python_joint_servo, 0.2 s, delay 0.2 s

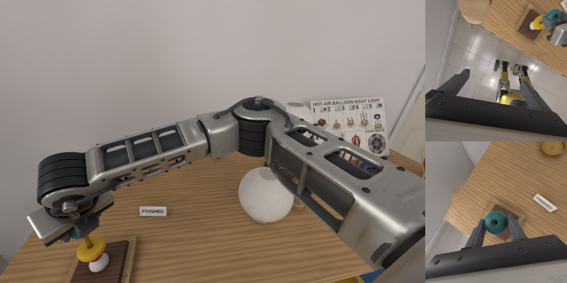R joints 94 6 -98 94 -114 68 67, 478 96 173, 45 23 -86, 46 -89 0, 46. L joints 128 68 -88 125 -55 111 -116, 284 259 358, 0 0 -100, 0 -100 0, 110. Torso joints 418. Base. Camera 122 -40 518, 79 -39 -48, -44 -90 0
right.servo_j([1.644, 0.111, -1.710, 1.633, -1.994, 1.190, 1.167])
right.gripper.move(0.046)
left.servo_j([2.236, 1.183, -1.534, 2.177, -0.962, 1.938, -2.024])
left.gripper.move(0.110)
torso.move(0.418)
base.move(0.000, 0.000, 0.000)

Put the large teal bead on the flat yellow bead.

right.servo_j([1.591, 0.099, -1.781, 1.615, -2.064, 1.126, 1.205])
right.gripper.move(0.036)
left.servo_j([2.239, 1.180, -1.533, 2.173, -0.958, 1.941, -2.024])
torso.move(0.416)
